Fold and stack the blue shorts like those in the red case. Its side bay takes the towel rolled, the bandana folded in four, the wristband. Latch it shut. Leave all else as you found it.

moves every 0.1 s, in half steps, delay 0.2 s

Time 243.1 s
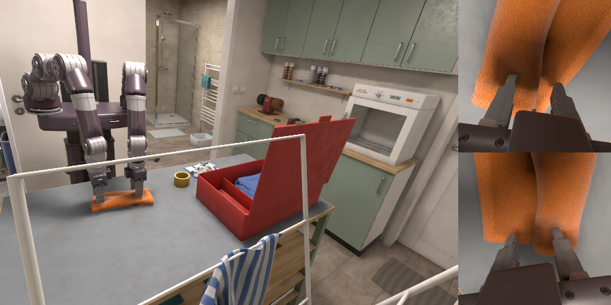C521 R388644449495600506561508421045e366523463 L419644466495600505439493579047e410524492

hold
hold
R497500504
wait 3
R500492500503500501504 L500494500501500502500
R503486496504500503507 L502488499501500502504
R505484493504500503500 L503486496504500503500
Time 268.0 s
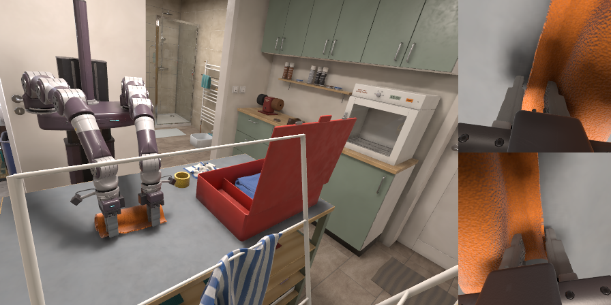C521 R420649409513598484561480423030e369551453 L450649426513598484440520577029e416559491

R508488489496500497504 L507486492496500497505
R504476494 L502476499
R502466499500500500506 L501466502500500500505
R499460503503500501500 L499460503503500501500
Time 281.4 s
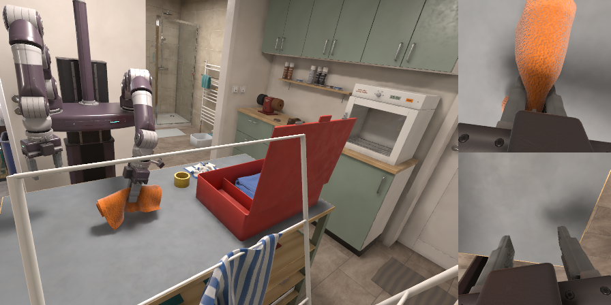C521 R357611429500600500447500415060e337494459 L427628432482597481438504578024e414529493

L509470509503492501500
L507476510503494501500
L505486506500496500500
hold
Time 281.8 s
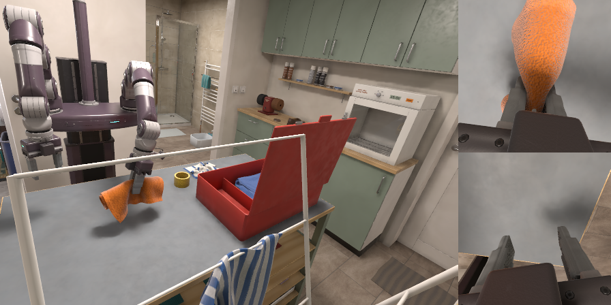C521 R357611429500600500447500415060e337494459 L429620434483597480432504574023e414523495

hold
hold
hold
hold
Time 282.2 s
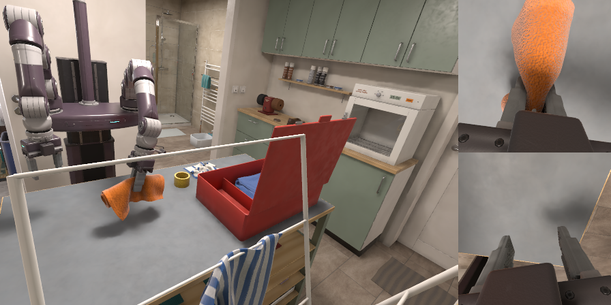C521 R357611429500600500447500415060e337494459 L430619434484597480431503572023e414522496

hold
hold
hold
L501490502500494500500
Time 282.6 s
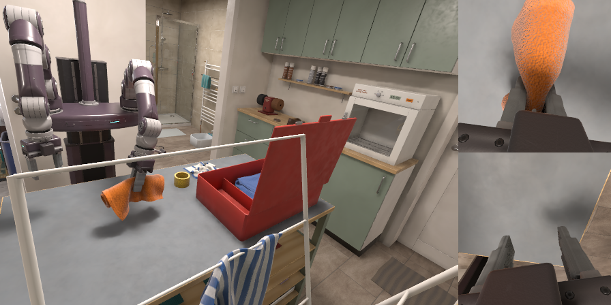C521 R357611429500600500447500415060e337494459 L430619434484597480431503572023e414522496

L504484500500488500500
L506480499501484502500
L507480501501484502500
L509478500500484500500
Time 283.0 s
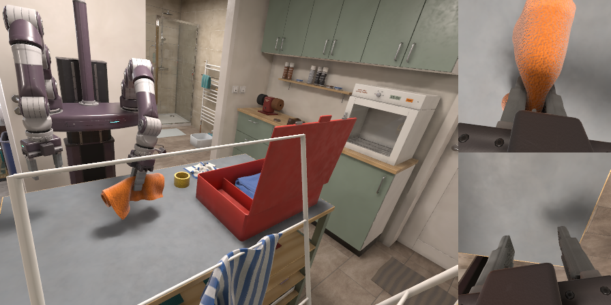C521 R357611429500600500447500415060e337494459 L430617434485597479428503570023e414521496

L508476498500482500500
L508476498501482502500
L508476498501480502500
L509476500500478500500
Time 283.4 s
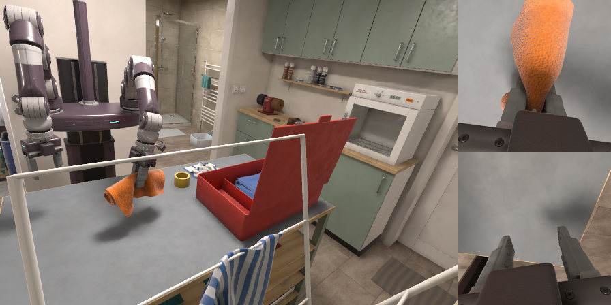C521 R357611429500600500447500415060e337494459 L432613433486597478420503560023e414518497

L509476500500478500500
L510478497501478502500
L510478497501478502500
L510480497501476502500
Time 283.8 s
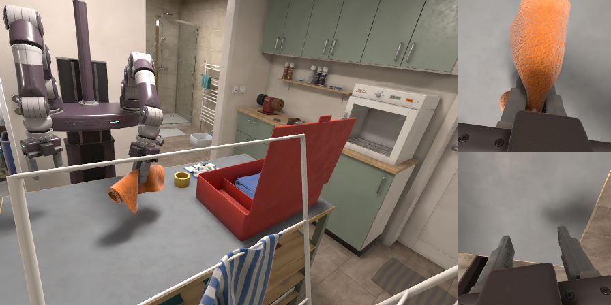C521 R357611429500600500447500415060e337494459 L434608432489597476412502547023e413516499

L510480497501476502500
L512480496501472502500
L512482496499470503500
L510482497499468503500
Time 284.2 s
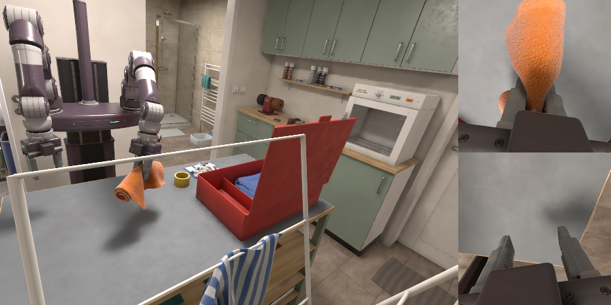C521 R357611429500600500447500415060e337494459 L436604431492597475405500531023e413514499

L510482497500466504500
L509484496498466505500
L511486495498468505500
L510486497500468504500
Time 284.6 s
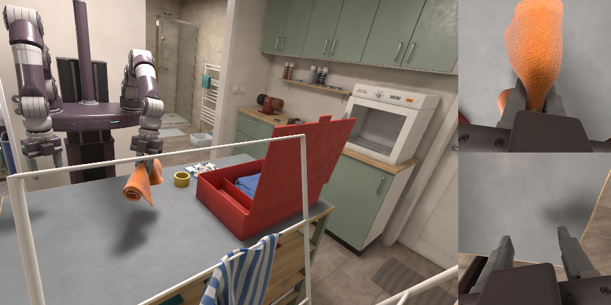C521 R357611429500600500447500415060e337494459 L439601430495596474400497508023e413513500

L510486497500468504500
L507488496497470504500
L508490498497472504500
L508490498499472503500
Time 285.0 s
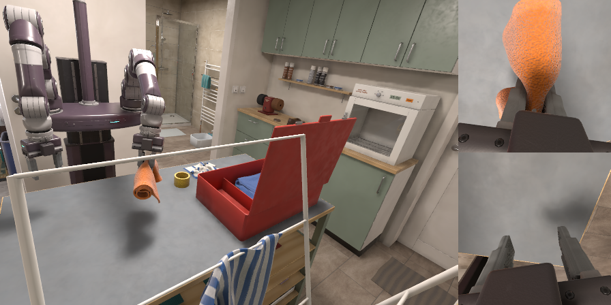C521 R357611429500600500447500415060e337494459 L441598429498596472402493484023e413512500

L510490497500472504500
L507490496500474504500
L507492496499476503500
L506494499499478503500
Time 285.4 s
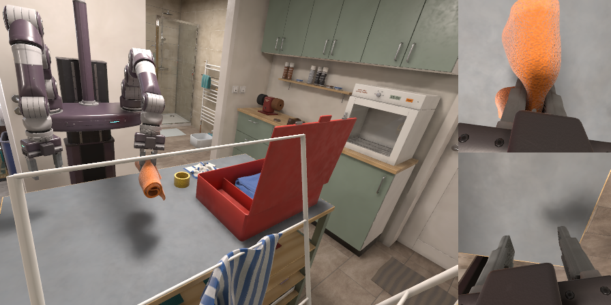C521 R357611429500600500447500415060e337494459 L443597428501596471407490464023e413512500

L506494499499478503500
L506494499499480503500
L504494498499482503500
L503496501
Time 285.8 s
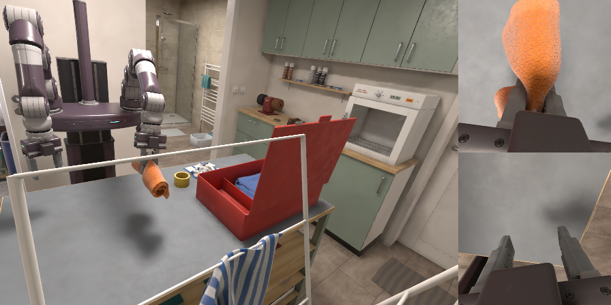C521 R357611429500600500447500415060e337494459 L444596427504596471415488449023e413513500

L501498502500496500500
L499498503
hold
hold
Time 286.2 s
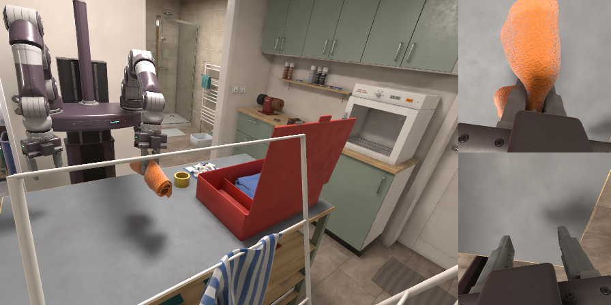C521 R357611429500600500447500415060e337494459 L445595426505596472420487442023e413513500

hold
hold
B502505500
B505514500
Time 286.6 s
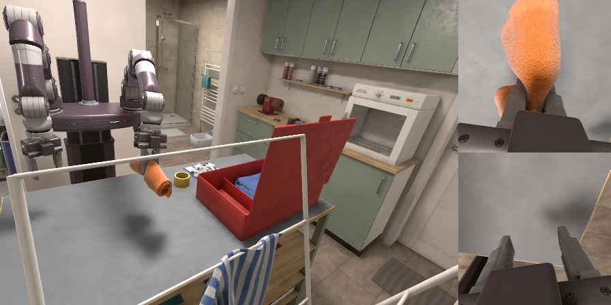C521 R357611429500600500447500415060e337494459 L445595426505596472420487442023e413513500

B509525499
B512535499
B516544500
B518551500
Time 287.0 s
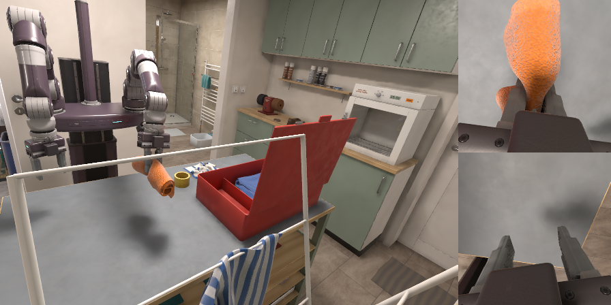C521 R362611430501600501447501415060e342494461 L449595427505596472420487442023e419513501

B520557499
B522562499
B523563499
B522563499
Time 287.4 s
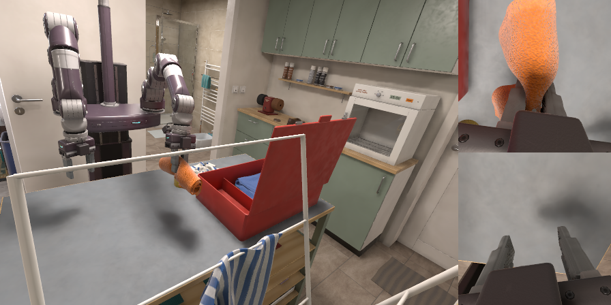C521 R384611438500600500447501415060e364494468 L472595435505596472420487442023e440513508

B522561499
B521558499
B518552500
B516545500
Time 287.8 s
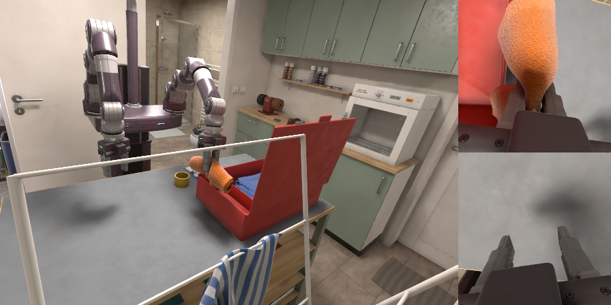C521 R411611447500600500447500415060e390494477 L499595443505596472420487442023e467513517

B513536500
R493498499500500500500 B509526499
R493500499 B505516499
hold
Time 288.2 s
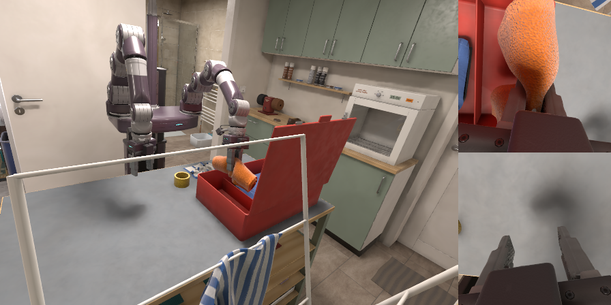C521 R431611454500600500447500415060e410494484 L519595450504596471419486442023e487513524

hold
hold
hold
hold
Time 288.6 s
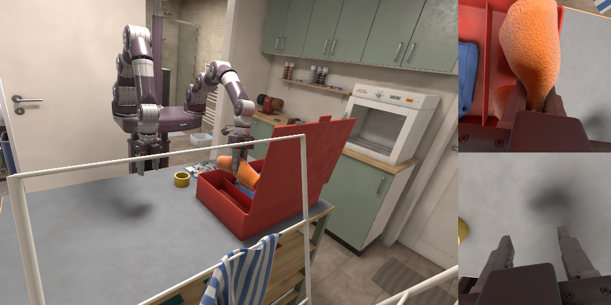C521 R435611455500600500447500415060e414494485 L522595451505596471419487442023e490513525

R504498503
hold
hold
hold
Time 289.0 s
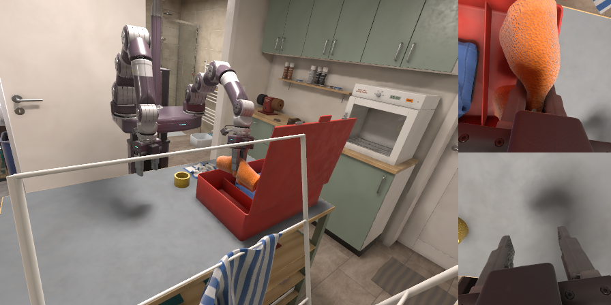C521 R435611455500600500447500415060e414494485 L522595451505596472419487442023e491513525

hold
hold
hold
hold
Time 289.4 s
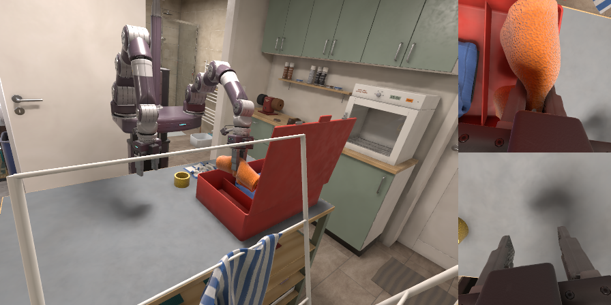C521 R434611455500600500447500415060e414494485 L522595451505596472419487442023e491513525

hold
hold
L502504504498498501500
L505512502497498504500
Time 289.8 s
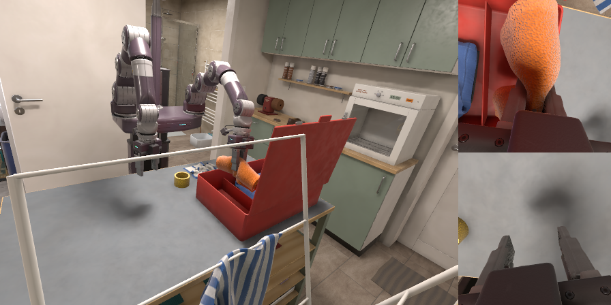C521 R434611455500600500447500415060e414494485 L522595451505596472419487442023e491513525

L503518501497500504500
L500518500497500504500
L499518498497500504500
L498520496496502504500
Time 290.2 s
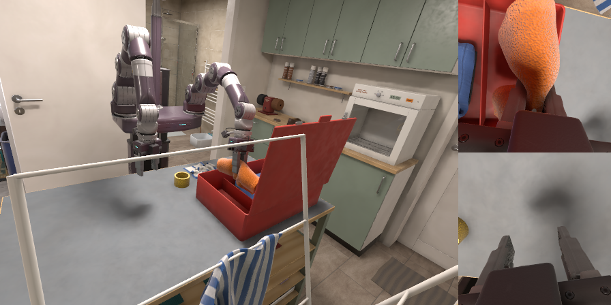C521 R435611455500600500447500415060e414494485 L523598451503595470420485442023e492515525

L498524496
L499526498497500504500
L499526498496500504500
L499526498496502504500
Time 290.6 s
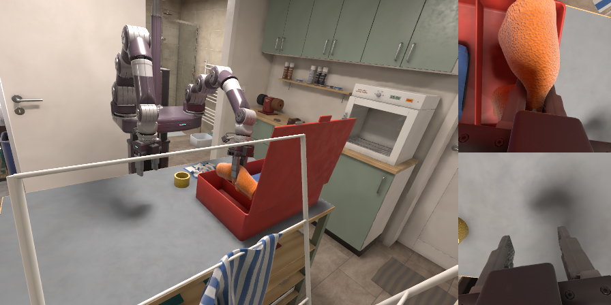C521 R434611455500600500447500415060e414494485 L523603450500595469420481443023e493518524

L496528497496502504500
L498530496
L499532498495500503500
L499532498496502504500
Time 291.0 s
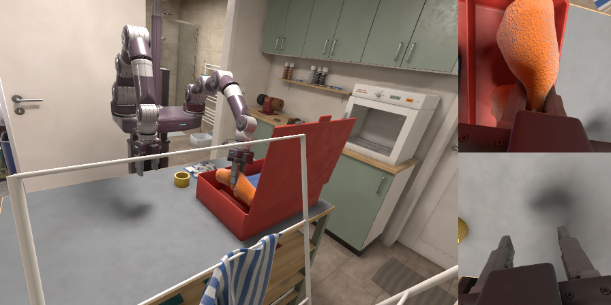C521 R434611455500600500447500415060e414494485 L522610449497594466420477445023e495522522

L497534499496502504500
L496534497
L496536497497500504500
L498536496497500504500
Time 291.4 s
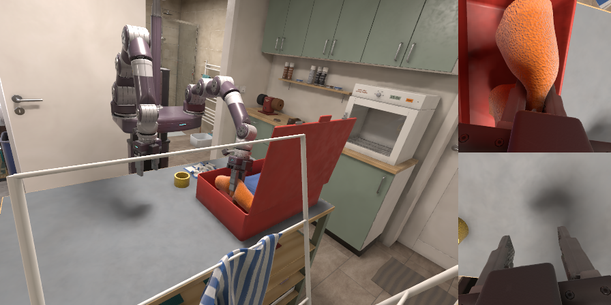C521 R434611455500600500447500415060e414494485 L522618448494593464420474446023e496528521

L499536498497502504500
L500534500496502502500
L501532502
L504532504
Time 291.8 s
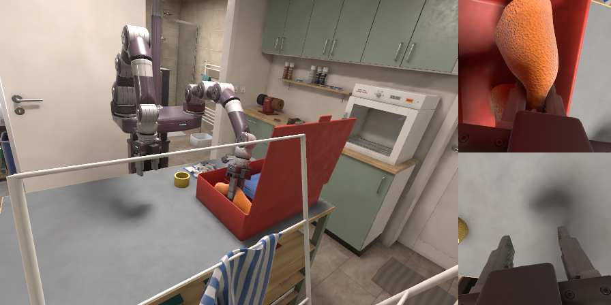C521 R434611455500600500447500415060e414494485 L522626447491592463420471447023e498535520

L509530509
L516528514
L518526518
L521524519
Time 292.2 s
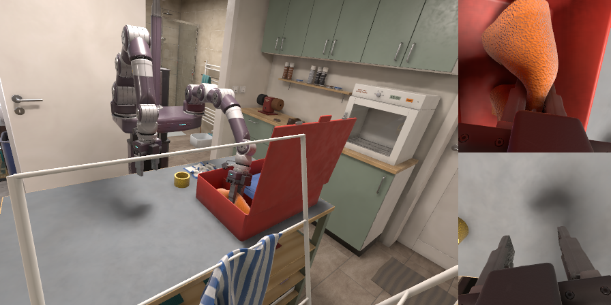C521 R434611455500600500447500415060e414494485 L524633447491592462420471448023e499541519

L521522519
L518522518
L515520517
L516518519
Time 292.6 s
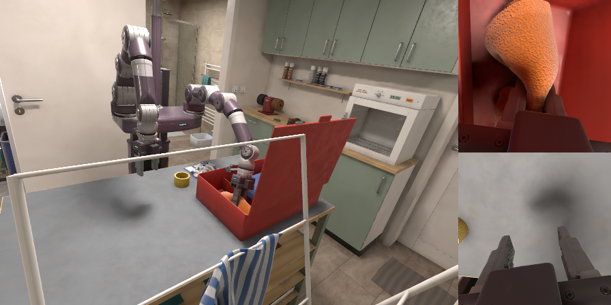C521 R434611455500600500447500415060e414494485 L528639451491592462420471448023e502546521

L515514517501498497500
L513512513
L511512512503498496500
L510512511504498496500
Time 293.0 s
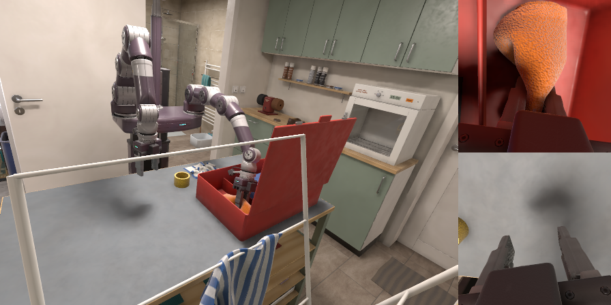C521 R435611455500600500447500415060e414494485 L532643454492592463420472447023e504549522

L509510509504498496500
L506508508504498494500
hold
hold
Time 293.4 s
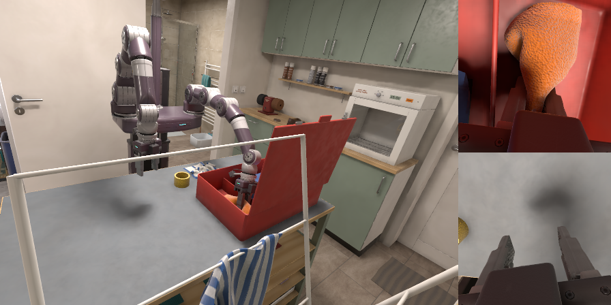C521 R434611455500600500447500415060e414494485 L534645455495593465420475445023e505551522

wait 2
L496500500502500499512
L492498497504500498522
L489498496
L492498497501500497511
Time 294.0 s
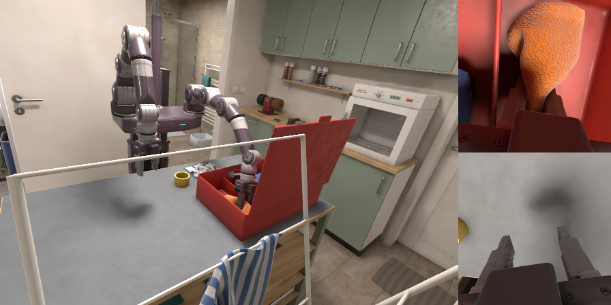C521 R434611455500600500447500415060e414494485 L534646455497594466420477445025e504551522

L491496496501500497500
L494496496503500496510
L490496494
L491496496501498497510
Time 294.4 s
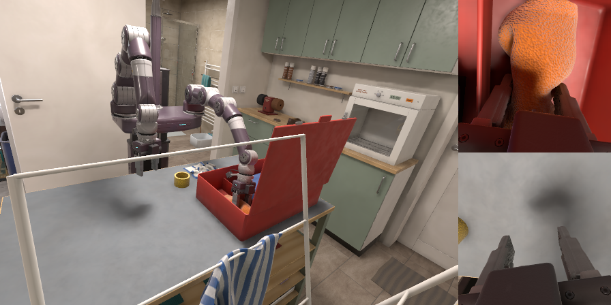C521 R434611455500600500447500415060e414494485 L532646454499595467420480444056e502551521

L489496496501498497500
L491494496503500496500
L493486499504500498500
L496476504504500498503
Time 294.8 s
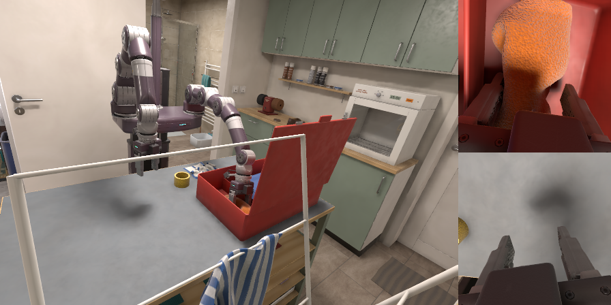C521 R435611455500600500447500415060e414494485 L530645453502595469420483443076e500550519

L497470508504498498500
L496468509504498498500
L496464509504498498500
L495460512505500497500
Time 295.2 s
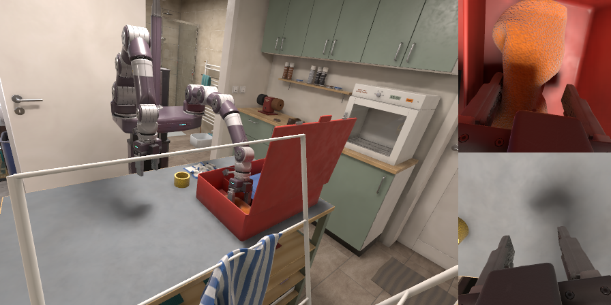C521 R435611455500600500447500415060e414494485 L529641453503596471420485442079e499546519

L491458513505500497500
L489458514505498497500
L488456517505498497500
L485454519505500497500
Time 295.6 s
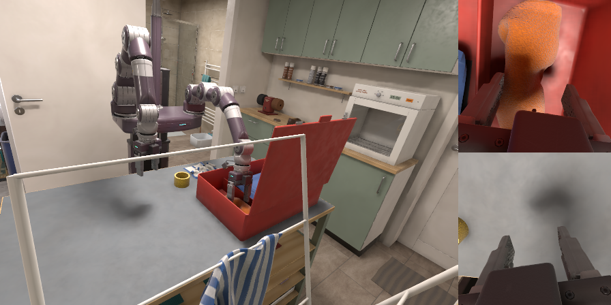C521 R434611455500600500447500415060e414494485 L528633454505596474420489441079e497538519

L484454522505500497500
L483456524506498499500
L481458525506498499500
L479462526506500499500
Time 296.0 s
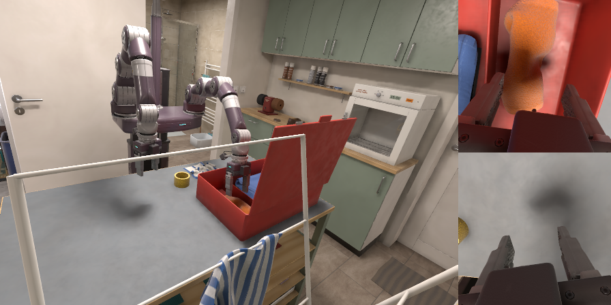C521 R434611455500600500447500415060e414494485 L526624458508597478420493440079e495527521

L478466527506500499500
L477470530506500499500
L475472530506498499500
L476474532507498501500
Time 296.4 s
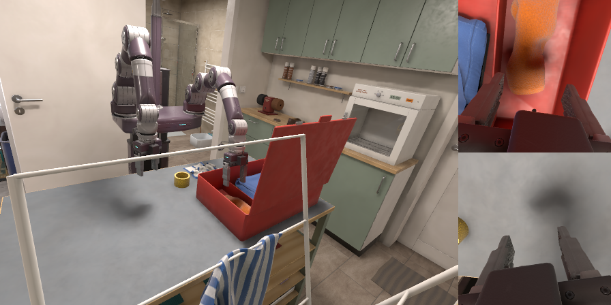C521 R434611455500600500447500415060e414494485 L522616463509598482421496439079e491518523

L476476532
L475480530505500502500
L477482530
L479484529504500500500
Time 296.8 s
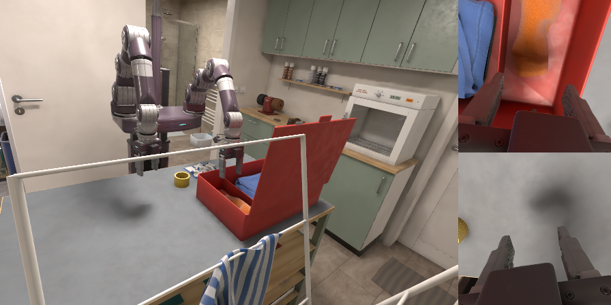C521 R434611455500600500447500415060e414494485 L517611470509598485421498438079e488510527

L479488526504500500500
L482490522
L489494514503500501500
hold
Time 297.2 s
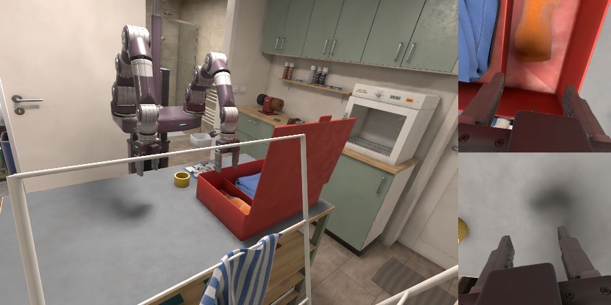C521 R434611455500600500447500415060e414494485 L512608475509599488421500438079e485505529

hold
L490498516
L480496532498500501496
L473494540
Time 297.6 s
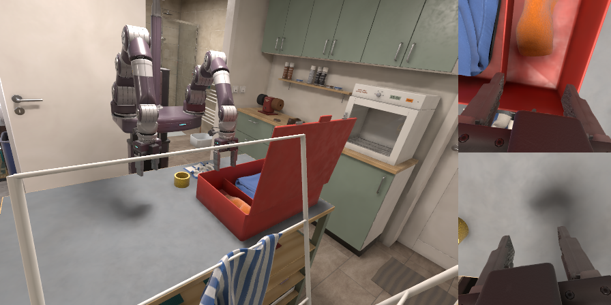C521 R434611455500600500447500415060e414494485 L511608477509599490421501438079e485504530

L473494540500500500500
L475496539502500499497
L477498539500500500495
L477498539
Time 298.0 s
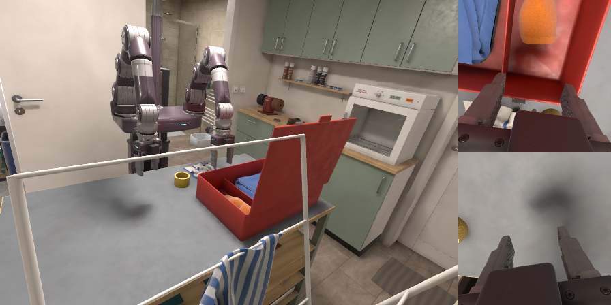C521 R434611455500600500447500415060e414494485 L506607484509599489421500438075e482499534

L478496536
L485496523
L494498510503500501500
hold
